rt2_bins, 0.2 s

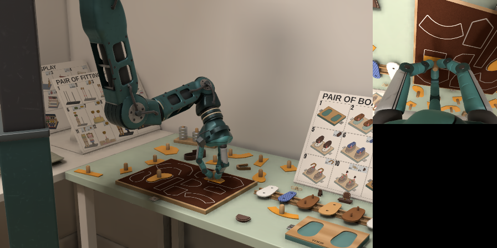R 395 58 827, 0 0 -100, -22 98 0, 9, tips 0 -12 152, 11 7 152, -11 7 152. Base. Camera -130 -1195 1349, 32 91 -27, 94 -33 -1

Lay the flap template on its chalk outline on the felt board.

0 127 128 114 128 128 128 255 128 128 128 128 128 128 128 128 128 128 128 128
